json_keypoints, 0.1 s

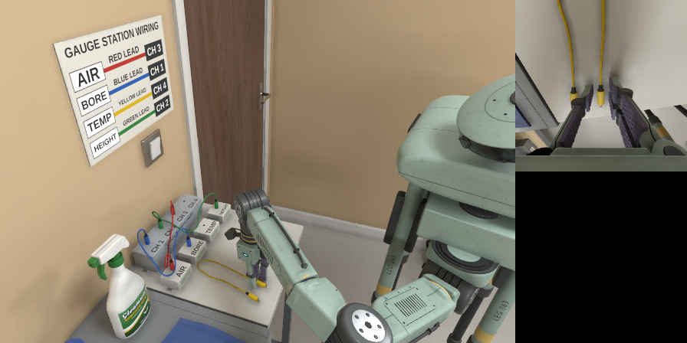R 398 -432 23, 0 6 -100, -100 -4 0, 26. Base. Camera 933 -78 780, -70 -46 -54, -55 83 0
{"arm": {"points": [398.0, -439.6, 143.0, 421.1, -431.2, 23.3, 375.5, -433.0, 23.1]}, "base": [0.0, 0.0, 0.000]}

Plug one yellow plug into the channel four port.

{"arm": {"points": [399.1, -439.2, 140.1, 422.2, -431.1, 20.4, 376.6, -433.0, 20.2]}, "base": [-0.1, 0.0, 0.000]}
